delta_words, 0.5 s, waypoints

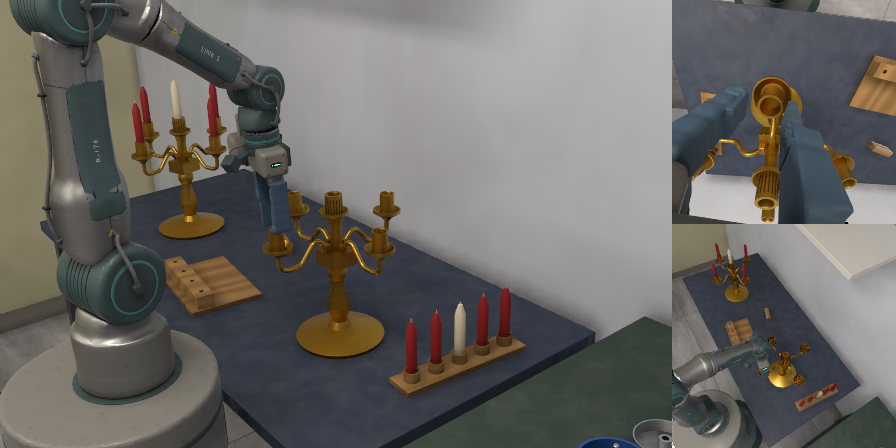R -143 550 1345, 3 100 3, -42 -1 91, 40. Base. Camera 841, -2 39 92, 100 5 0

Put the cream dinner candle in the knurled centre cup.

R right 77 up 42 near 60 tipleft 1 B500500500
